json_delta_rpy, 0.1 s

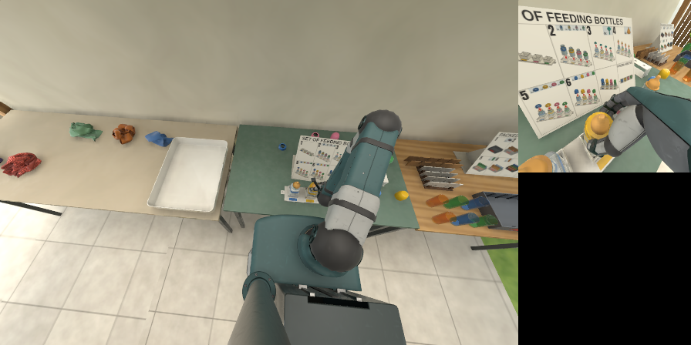R 415 -107 131, 34 37 -87, 47 -86 -18, 52, tips 15 14 124, 24 81 125, 7 82 125. Base. Camera 4 178 1037, 46 4 -88, 9 -100 0

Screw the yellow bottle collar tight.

{"arm": {"position": {"x": 0.6, "y": -0.4, "z": 0.8}, "rotation": {"roll": -3.1, "pitch": 5.0, "yaw": 7.8}, "grip": 0.61, "thumb": {"thumb_x": 0.0, "thumb_y": -1.4, "thumb_z": 0.0}, "index": {"index_x": 0.1, "index_y": 1.4, "index_z": 0.0}}}
